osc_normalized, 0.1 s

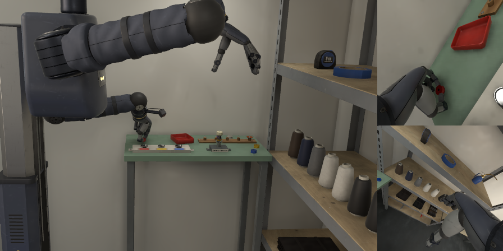R 509 14 379, 0 0 -100, 100 0 0, 96, tips 15 -12 123, 21 106 124, 4 106 125, -13 107 122, -28 104 102. L 218 506 4, -16 5 -99, -30 -96 0, 10, tips 17 -28 106, 18 -63 108, 6 -43 69, -10 -41 61, -22 -40 55. Base. Camera 300 -1188 511, 6 97 -25, 100 -6 4

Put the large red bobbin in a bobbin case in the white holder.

[0.000, 0.000, 0.000, 0.000, 0.000, 0.000, -1.00, 0.000, 0.000, 0.000, 0.000, 0.000, 0.000, 0.000, 0.000, 0.000, 0.000, 0.000, 0.000, 0.000, 0.000, 0.000, 0.002, -0.024, 0.073, 0.000, 0.000, 0.000, 0.84, 0.000, 0.000, 0.000, 0.000, 0.000, 0.000, 0.000, 0.000, 0.000, 0.000, 0.000, 0.000, 0.000, 0.000, 0.000, 0.000, 0.000, 0.000]
